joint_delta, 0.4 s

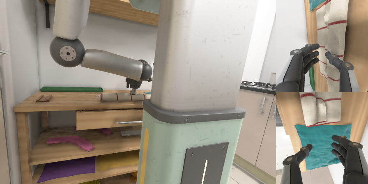R joints -6 1 -1 120 15 -100 -17, 461 -249 916, 24 3 -97, 97 7 24, 53, tips 0 -37 145, 23 35 147, 0 34 147, -23 35 147. L joints 10 14 -84 100 71 -45 9, 435 -27 872, 81 -11 -58, -57 7 -82, 16, tips 0 18 145, 23 -16 146, 0 -16 147, -23 -15 146. Torso joints 864. Base. Camera -362 238 1014, 92 -36 -19, -35 -93 8

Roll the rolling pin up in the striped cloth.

R501500500499500500500501t500500500i500500500m500500500r500500499 L502501507475467506536501t500500500i500500500m500500500r500500500 B500500500
